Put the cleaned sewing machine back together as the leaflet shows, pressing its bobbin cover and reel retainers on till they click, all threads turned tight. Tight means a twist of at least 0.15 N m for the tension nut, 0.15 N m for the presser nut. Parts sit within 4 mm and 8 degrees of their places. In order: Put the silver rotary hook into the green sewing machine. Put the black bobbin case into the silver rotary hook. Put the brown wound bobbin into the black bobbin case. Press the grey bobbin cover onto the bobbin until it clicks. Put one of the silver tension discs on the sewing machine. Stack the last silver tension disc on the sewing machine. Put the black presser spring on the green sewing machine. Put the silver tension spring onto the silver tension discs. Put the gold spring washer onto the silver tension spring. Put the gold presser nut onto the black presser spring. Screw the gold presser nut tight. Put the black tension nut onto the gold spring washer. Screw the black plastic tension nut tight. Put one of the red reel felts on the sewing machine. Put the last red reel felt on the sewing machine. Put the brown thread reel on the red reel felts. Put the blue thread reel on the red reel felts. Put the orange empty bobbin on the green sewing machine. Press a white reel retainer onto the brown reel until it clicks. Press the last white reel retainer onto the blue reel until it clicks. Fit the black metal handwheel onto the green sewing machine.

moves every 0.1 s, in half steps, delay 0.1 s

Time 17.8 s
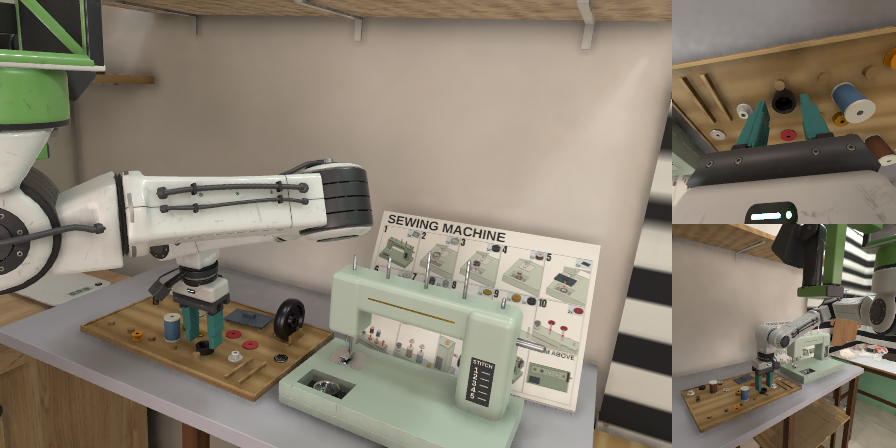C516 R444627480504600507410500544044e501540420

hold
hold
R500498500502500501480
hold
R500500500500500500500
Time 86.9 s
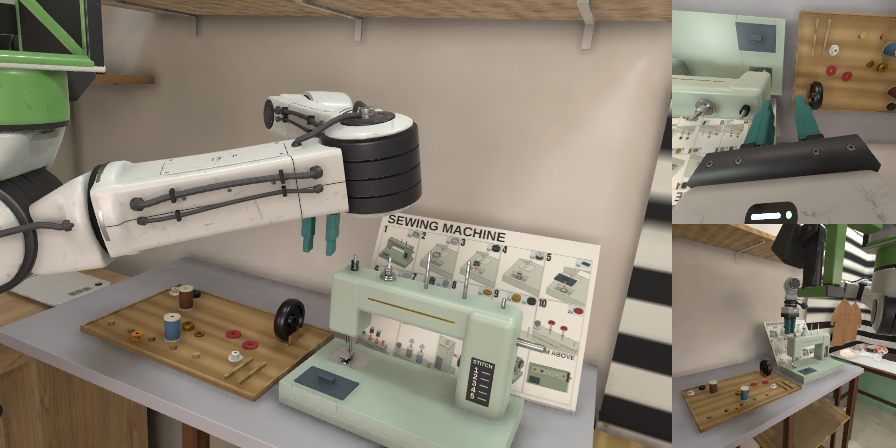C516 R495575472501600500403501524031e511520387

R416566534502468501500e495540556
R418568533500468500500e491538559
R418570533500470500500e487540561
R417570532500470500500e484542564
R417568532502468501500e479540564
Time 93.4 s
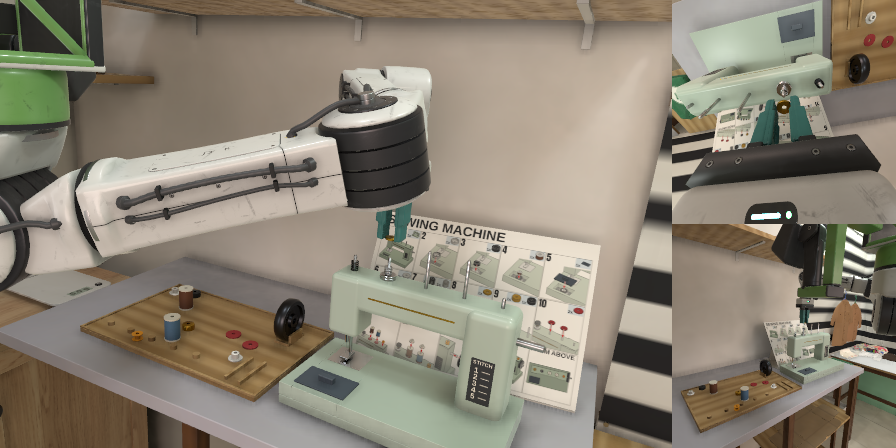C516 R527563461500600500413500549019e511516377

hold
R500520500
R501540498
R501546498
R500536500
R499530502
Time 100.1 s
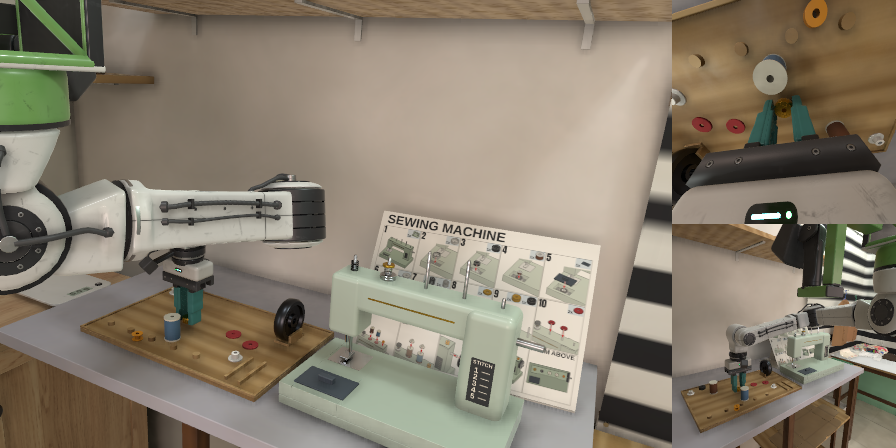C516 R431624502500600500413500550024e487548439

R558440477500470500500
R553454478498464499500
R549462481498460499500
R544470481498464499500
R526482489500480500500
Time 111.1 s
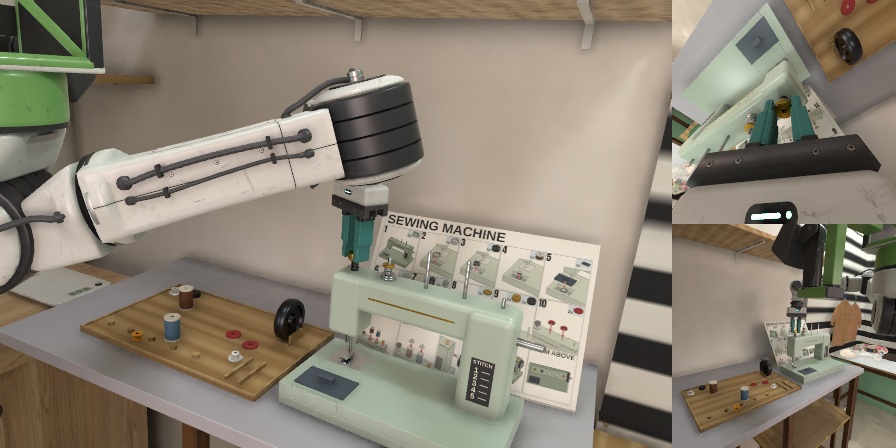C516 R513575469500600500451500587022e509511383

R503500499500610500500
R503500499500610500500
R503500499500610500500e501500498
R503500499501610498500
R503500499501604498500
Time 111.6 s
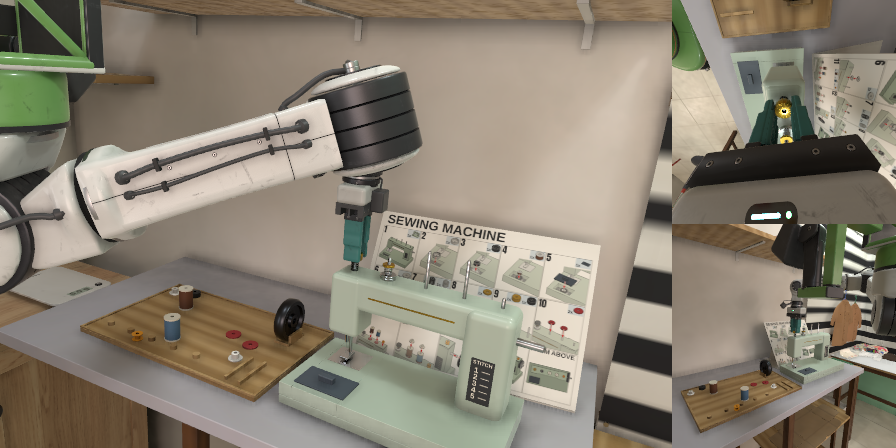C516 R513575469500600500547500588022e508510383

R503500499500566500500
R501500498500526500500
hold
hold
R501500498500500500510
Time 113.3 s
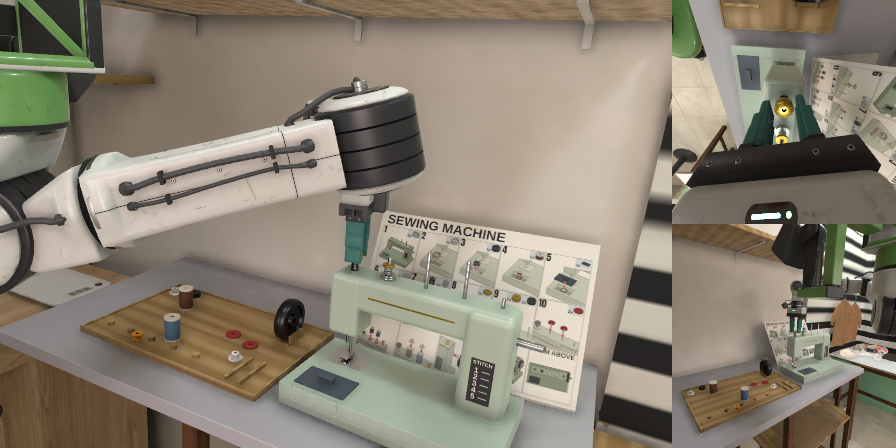C516 R513575469500600500517500599032e510514383

R498500499500390500500
R497500501500390500500e504518505
R500500500498390499500
R500498500500390500500
R500500500500390500500e504518502
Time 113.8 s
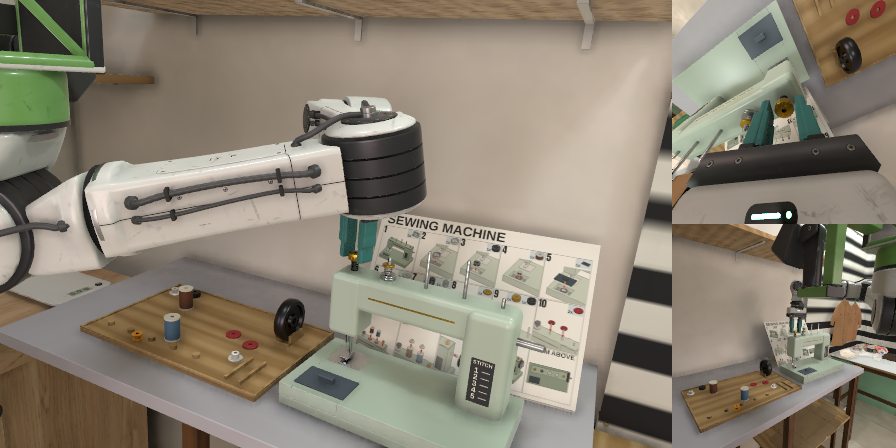C516 R513575469500600500426500567032e511520383

R501500498500390500500
R500498500500390500500e502512501
R500500500500390500500
R498500499500390500500
R498500499500388500500e503518499
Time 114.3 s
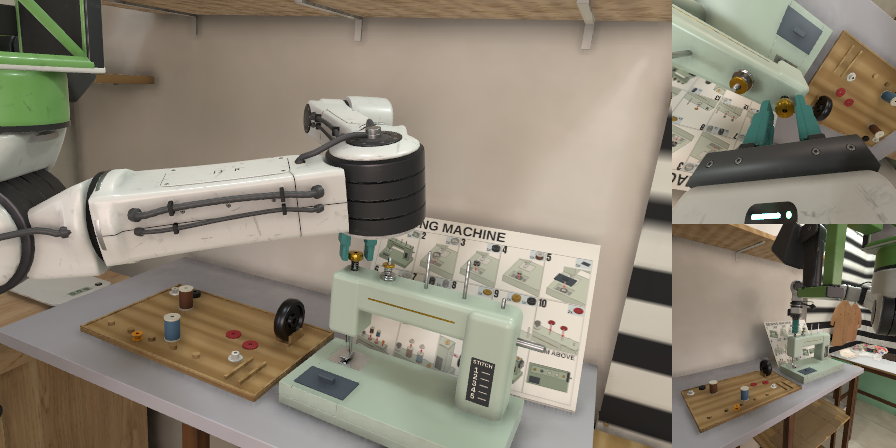C516 R513575469500600500404500473032e512525383

R500500500500388500500
R500500500500390500500e501510503
R500500500500390500500
R500498500501390498500
R500500500500390500500e501512498
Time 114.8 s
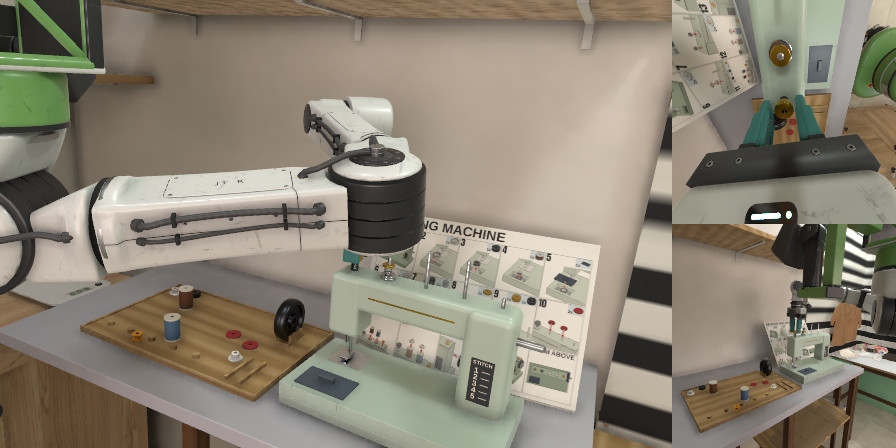C516 R513575469500600500472500404032e513529384

R500500500500390500500
R500498500500390500500e499488497
R498500499500390500500e498478495
R499498497500390500500
R500500500500390500500e501510498
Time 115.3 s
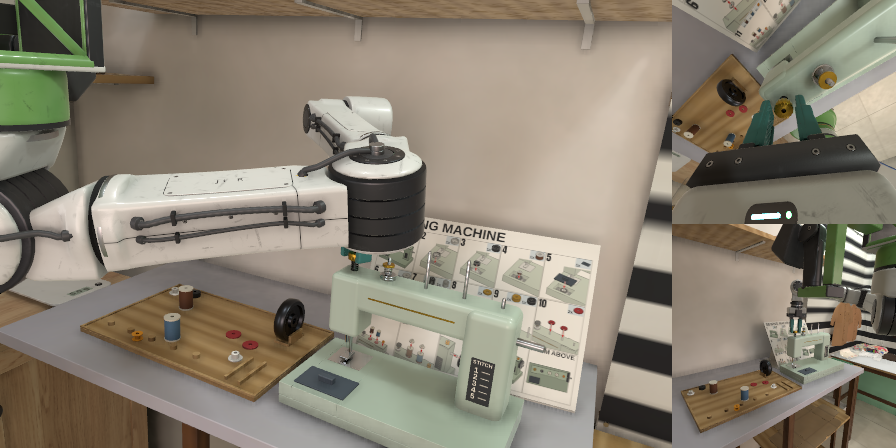C516 R513575469500600500566500425032e513529383

R500500500500390500500
R500500500500396500500e501510503
R500500500500434500500
R500498500500476500500
R500498500500496500500
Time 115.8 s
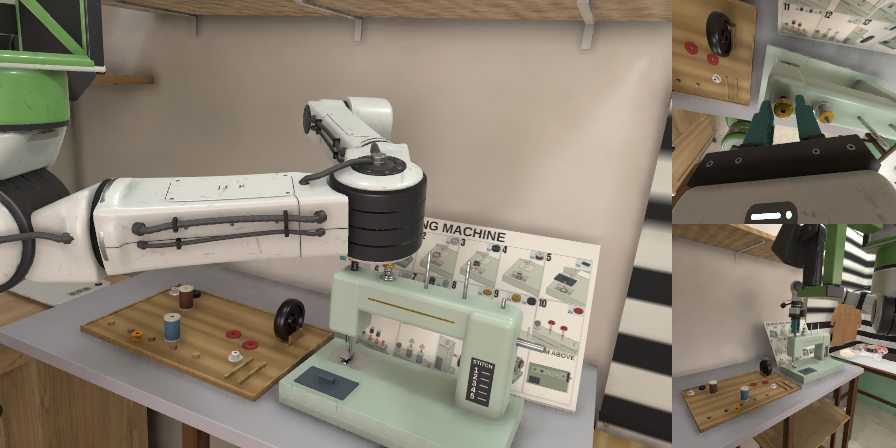C516 R513575469500600500600500494032e513531384

R500500500500500500482
hold
hold
hold
hold
R500498500
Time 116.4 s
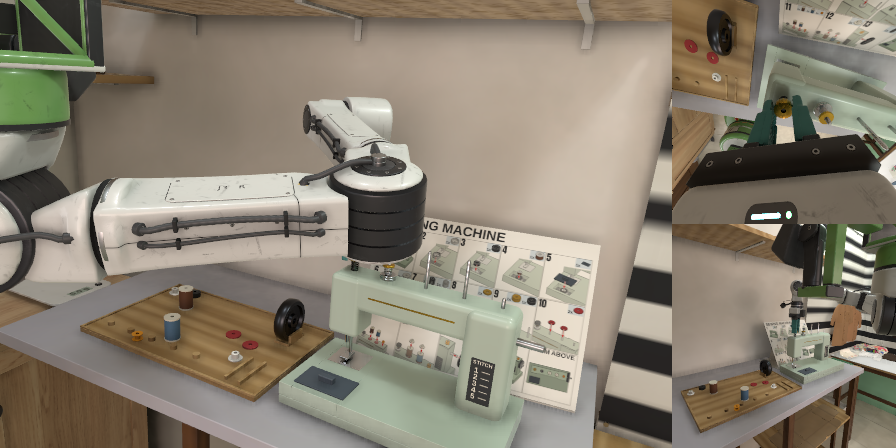C516 R513575469500600500600500495024e513531384

hold
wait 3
R500498500500544500500
R500498500500590500500e499488497
R500498500501610498500
R501498498501610498500e498482495
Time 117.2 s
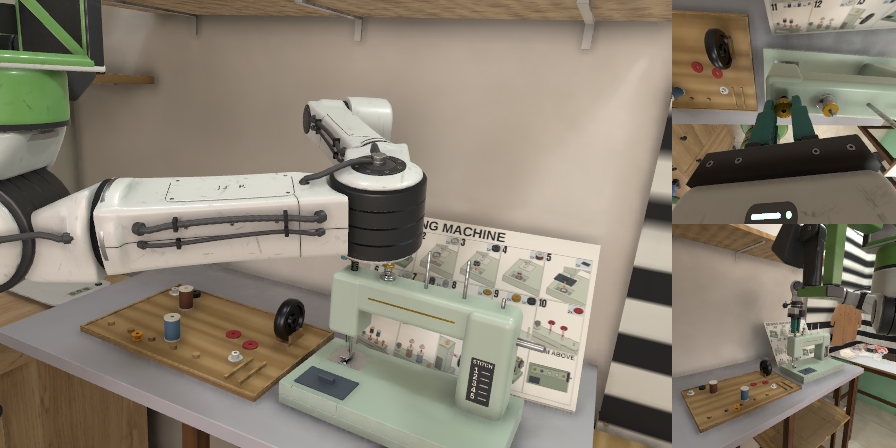C516 R513575469500600500593500464023e513530384

R501498498500610500500
R501498498500610500500e498484499
R500498500500610500500
R500498500500610500500e497480496
R501498498500610500500
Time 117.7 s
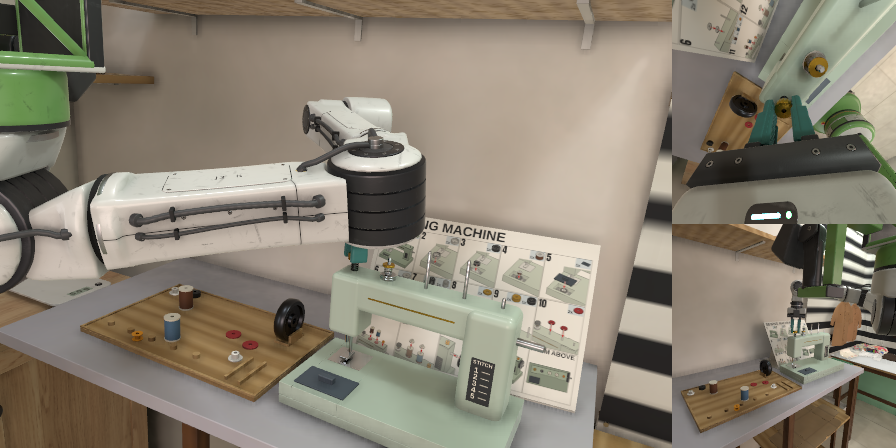C516 R513575469500600500520500402023e512527383

R501498498500610500500e496478498
R501498498500610500500
R501498498500610500500e496478503
R500498500500610500500
R500498500500610500500e495476504
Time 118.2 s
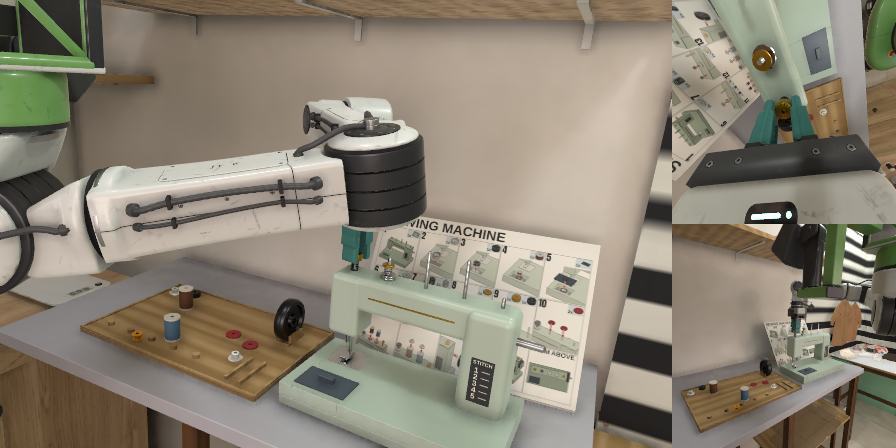C516 R513575469500600500428500431022e512522382

R500498500500610500500
R500498500500612500500e495476502
R500498500500612500500
R502498501500610500500e493474501
R502498501500610500500
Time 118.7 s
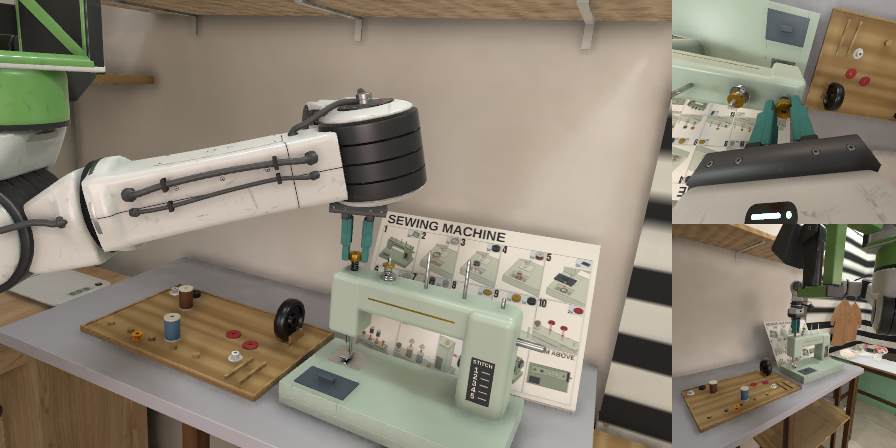C516 R513575469500600500403500524022e510516382

R502498501500610500500e492472502
R502498501500610500500
R502498501500610500500
R502498501500610500500e500502500
R503498499500610500500
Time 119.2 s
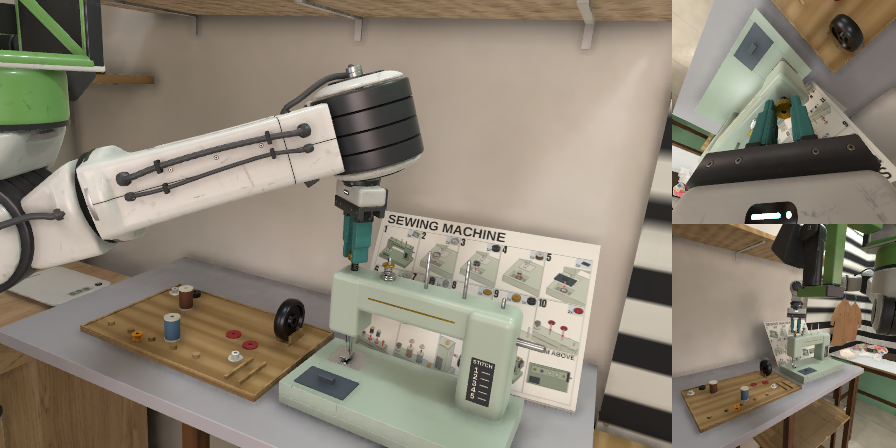C516 R513575469500600500468500595022e509510383

R503496499501612498500
R503496499501612498500e501502498
R503496499500610500500
R503496499500602500500
R503496499501566498500
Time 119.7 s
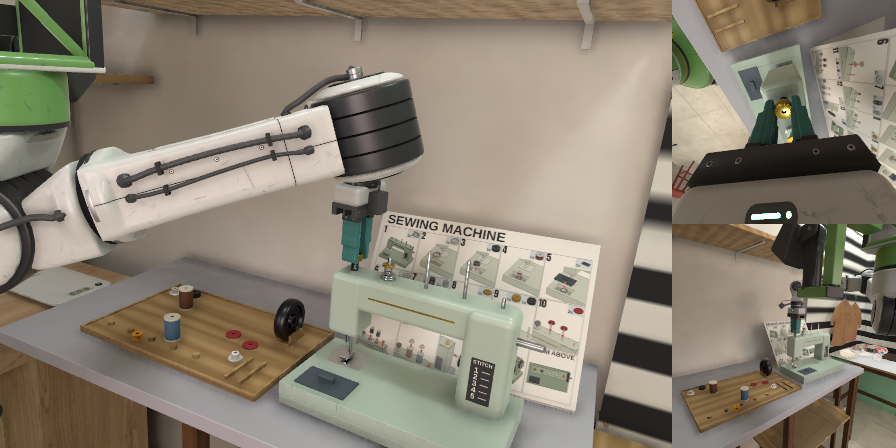C516 R513575469500600500563500578022e509510383

hold
hold
hold
R501496498500500500510
hold
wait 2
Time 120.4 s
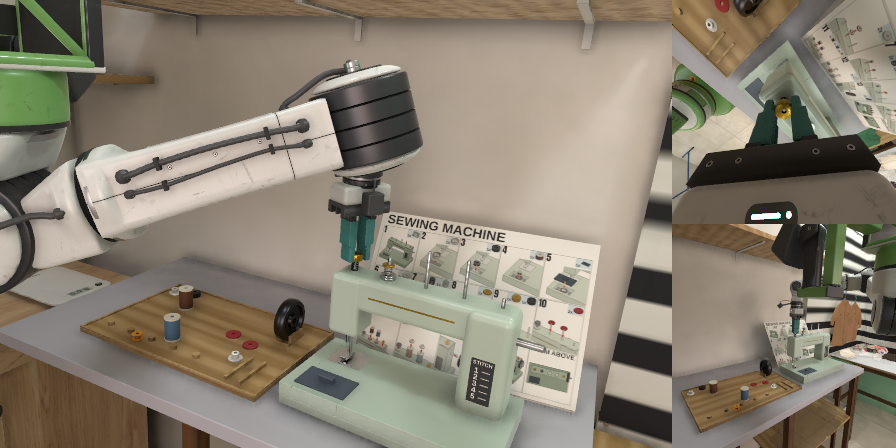C516 R513575469500600500583500556022e508509383

hold
R500500500
R500500500500476500500
R500500500500434500500e504512500
R500500500500402500500
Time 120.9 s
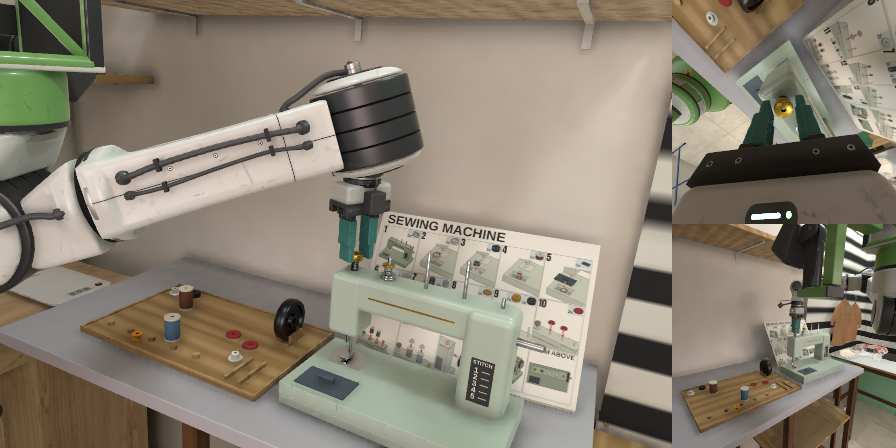C516 R513575469500600500575500566032e508510383

R500500500500390500500
R500500500500390500500e507526499
R498498499500390500500
R498498499500390500500e504518500
R500500500500390500500
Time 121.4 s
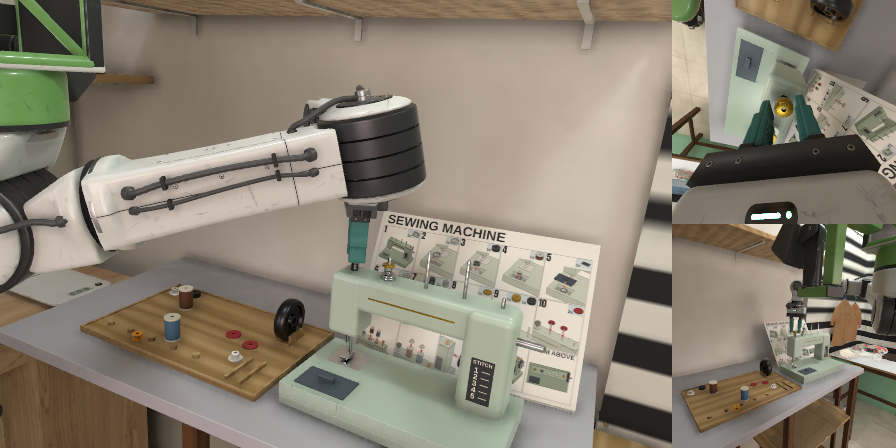C516 R513575469500600500486500599032e510516383

R500500500500390500500e504520500
R500500500500390500500
R500500500500390500500e504518502
R500500500500390500500
R500500500500390500500e503516499
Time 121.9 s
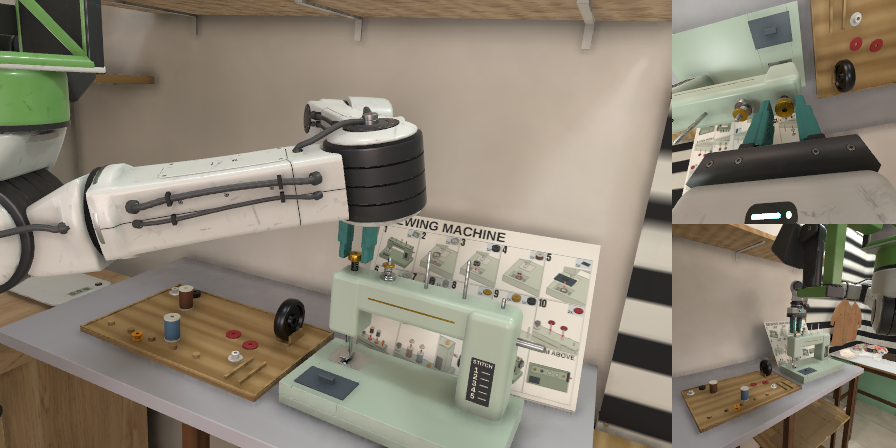C516 R513575469500600500409500541032e512521383

R498498499500390500500
R498498499500390500500
R500500500501390498500e503518499
R500500500501390498500
R498500499498390499500e501510503
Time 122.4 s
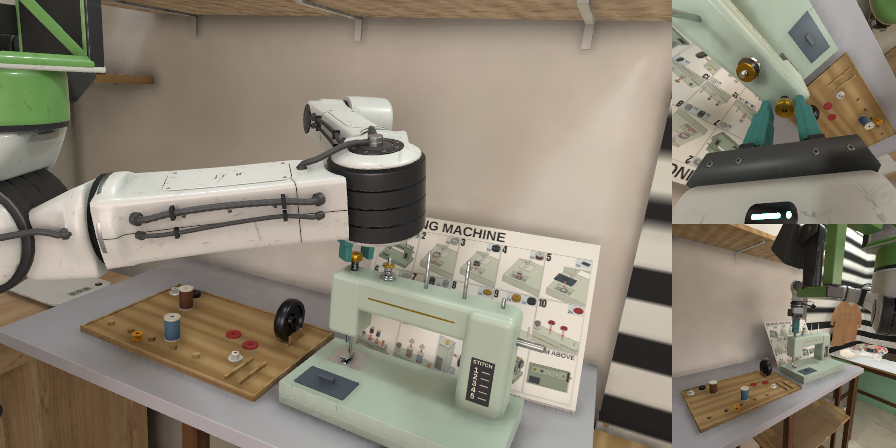C516 R513575469500600500416500445032e512526383

R500500500498390499500
R500498500500390500500e501510498
R500500500500390500500
R500500500500390500500
R500500500500388500500e501508503
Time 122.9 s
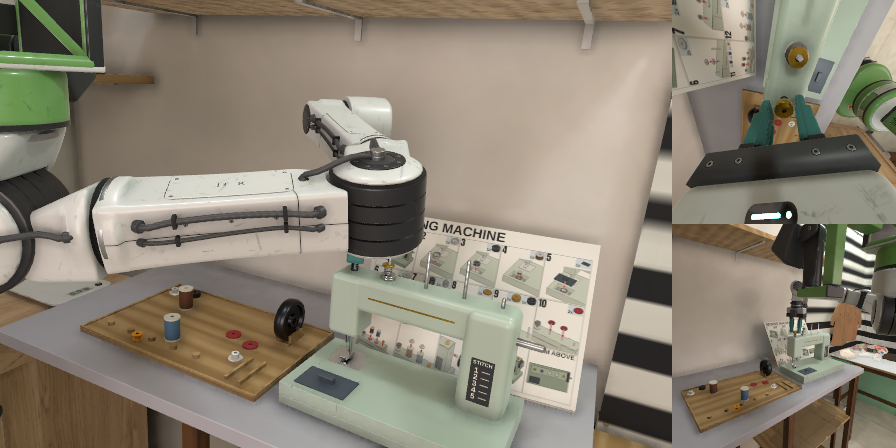C516 R513575469500600500501500400032e513530384

R500498500500388500500e498480495
R499498497500390500500e498476499
R499500497500390500500
R500500500500390500500e501510503
R500500500500390500500
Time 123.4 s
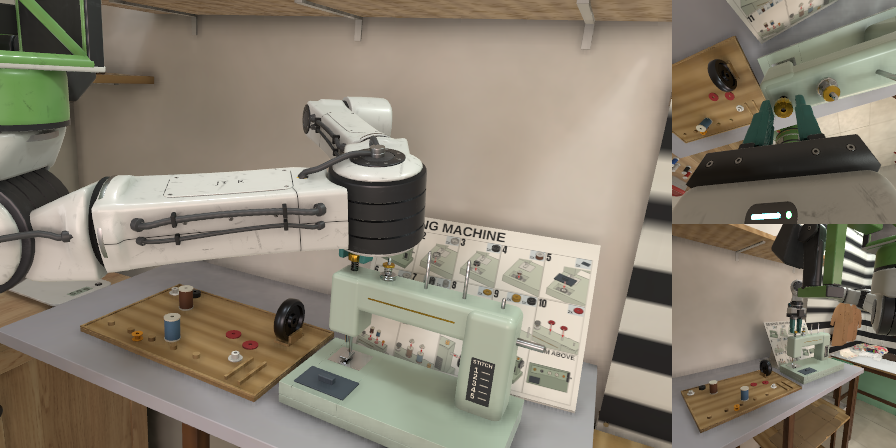C516 R513575469500600500586500448032e513529383

R500498500500414500500
R500500500500456500500
hold
hold
R500498500500502500482
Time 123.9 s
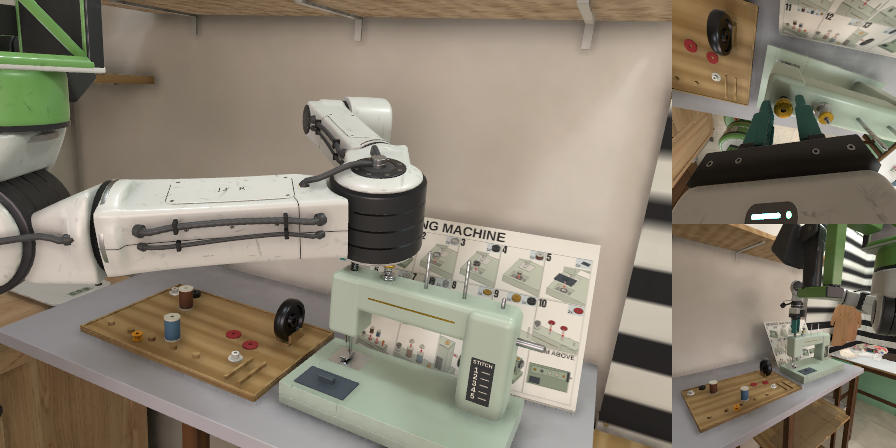C516 R513575469500600500600500495032e513532384

hold
hold
hold
hold
hold
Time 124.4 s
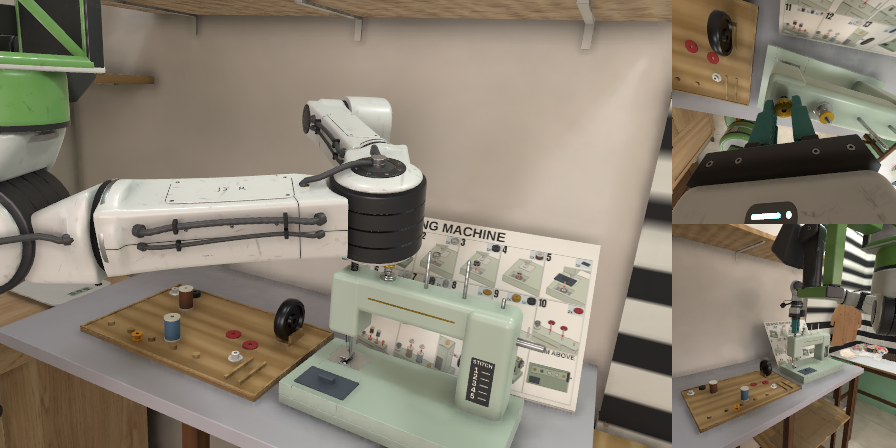C516 R513575469500600500600500495023e513532384

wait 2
R500500500500544500500e499488497
R501500498500590500500
R501500498500610500500e499486497
R501500498500610500500
R501500498500610500500e498482499
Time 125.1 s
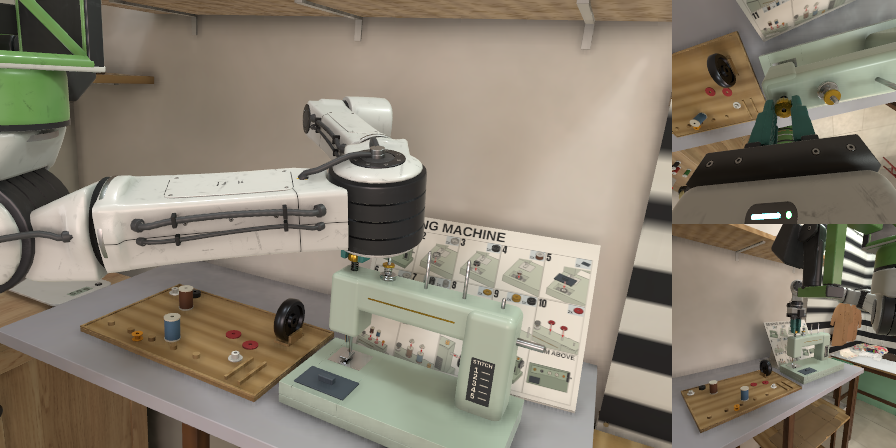C516 R513575469500600500578500438023e513529384

R500500500500610500500
R500500500500610500500e497480501
R501500498500610500500
R501500498500610500500
R501500498500610500500e497482496
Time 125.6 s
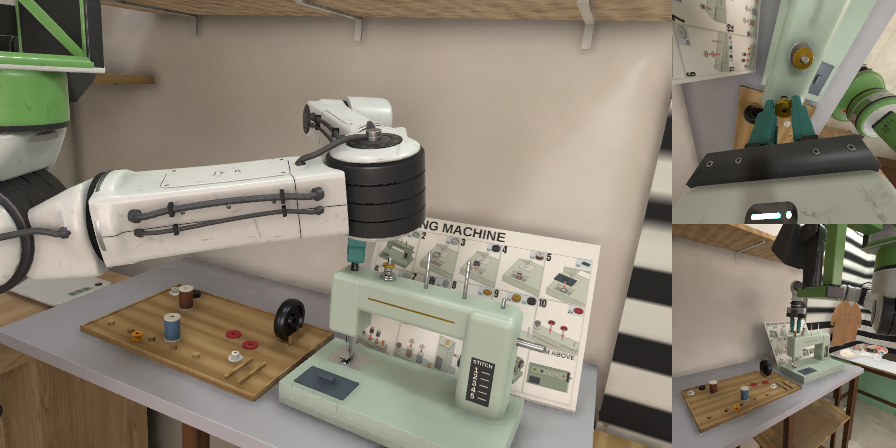C516 R513575469500600500490500401023e512525383

R501500498500610500500
R500500500500610500500e496480498
R500498500500610500500
R500498500500610500500e495474502
R500498500500610500500
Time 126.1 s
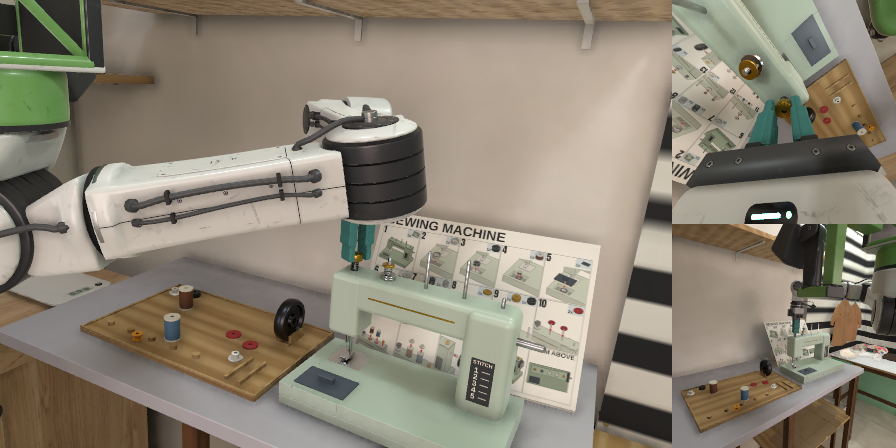C516 R513575468500600500411500455022e511521382

R500498500500610500500
R500498500500610500500e494476503
R502498501500610500500
R502498501500610500500e492472502
R502498501500612500500
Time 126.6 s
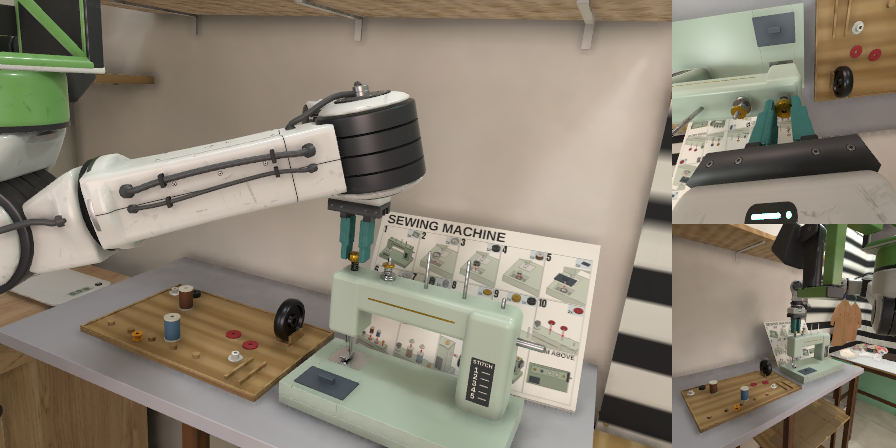C516 R513575468500600500414500551022e510515382

R502498501500612500500e492472502
R502498501500610500500
R502498501500610500500e500500500
R503498499500610500500
R503498499500610500500
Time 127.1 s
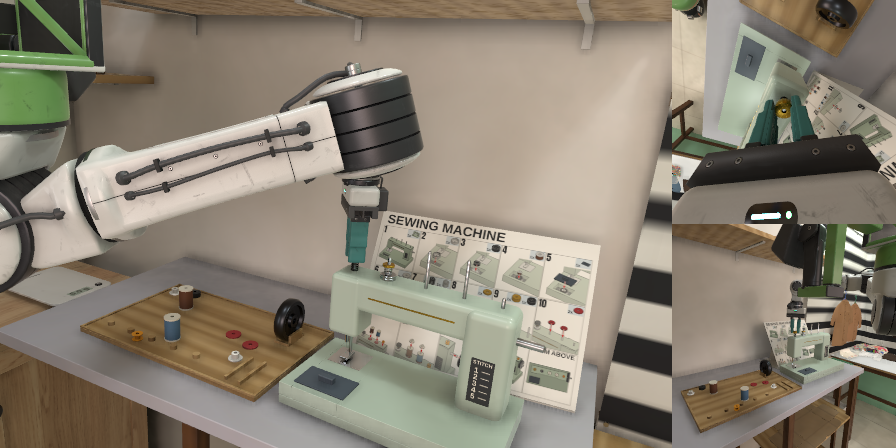C516 R513575469500600500498500600022e508510383

R503498499501610498500e501504498
R503498499501612498500
R503498499500604500500
R503498499500566500500
hold
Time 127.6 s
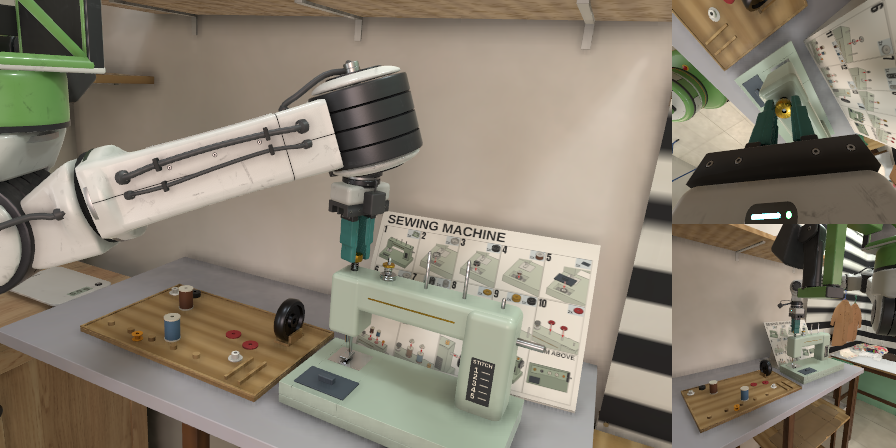C516 R513575469500600500580500560022e508509383

hold
hold
R502498496501500498510
hold
hold
hold
